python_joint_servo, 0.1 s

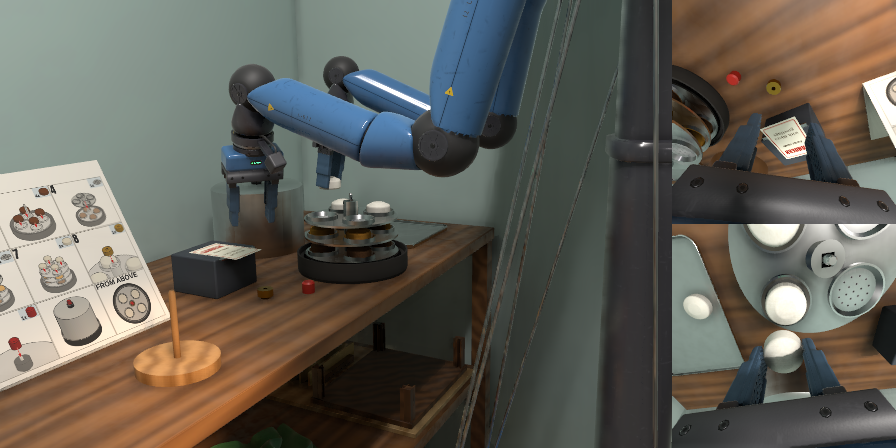R joints 1 3 113 -3 -106 11, 476 -229 173, 17 -5 -98, 22 98 -1, 43. L joints -10 10 101 11 -99 -41, 518 95 163, 17 -22 -96, 81 59 0, 52. Torso joints 786. Base. Camera 55 1144 398, 28 -94 -22, -96 -28 -4
right.servo_j([0.010, 0.051, 1.966, -0.046, -1.845, 0.194])
right.gripper.move(0.043)
left.servo_j([-0.176, 0.169, 1.770, 0.191, -1.729, -0.713])
left.gripper.move(0.052)
torso.move(0.786)
base.move(0.000, 0.000, 0.000)

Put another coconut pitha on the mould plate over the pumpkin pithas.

right.servo_j([-0.135, 0.034, 1.968, -0.059, -1.832, 0.310])
right.gripper.move(0.041)
